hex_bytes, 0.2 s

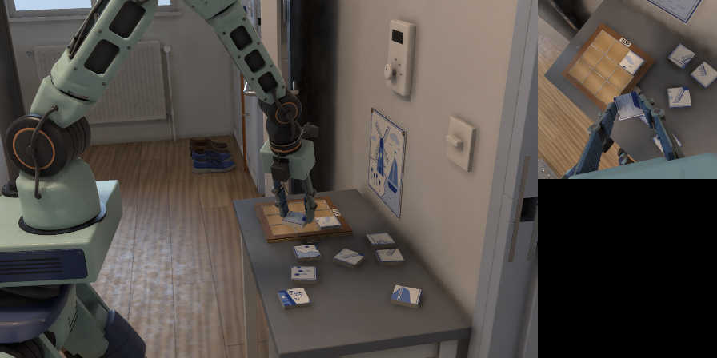R 51 540 1135, 13 94 31, 90 2 -44, 51. Base. Camera 631, -1 38 93, 100 2 0

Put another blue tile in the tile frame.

88073985A89080964DB3A800800800
